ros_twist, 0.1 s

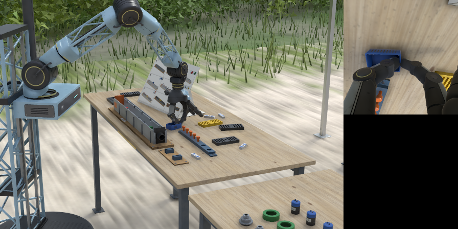R 660 325 31, 3 3 -100, 68 73 4, 0, tips 0 -13 176, 30 123 159, 0 8 176, -30 125 157. Base. Camera 1033 -2410 925, -14 94 -30, 99 15 0

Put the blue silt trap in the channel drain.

twist: {linear: {x: -0.032, y: 0.007, z: 0.130}, angular: {x: 0.07, y: 0.10, z: 0.26}}
gripper: {position: 0.000}
thumb: {thumb_x: 0.000, thumb_y: 0.000, thumb_z: 0.000}
index: {index_x: 0.000, index_y: 0.000, index_z: 0.000}
middle: {middle_x: 0.000, middle_y: 0.000, middle_z: 0.000}
ring: {ring_x: 0.000, ring_y: 0.000, ring_z: 0.000}
cmd_vel: {linear: {x: 0.000, y: 0.000}, angular: {z: 0.00}}
